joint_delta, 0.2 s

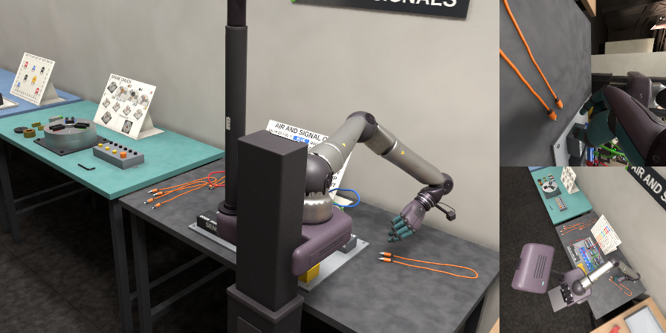R joints -10 83 -48 66 39 106 98, 449 -77 881, -31 62 -72, -90 -44 0, 13, tips 15 27 124, 15 67 125, 6 43 74, -10 40 66, -22 39 59. Torso joints 781. Base. Camera -896 -665 1726, 68 62 -40, 68 -73 2

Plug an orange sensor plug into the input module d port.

R508524511481509486509501t500500500i500500500m499500500r500500500l500500500
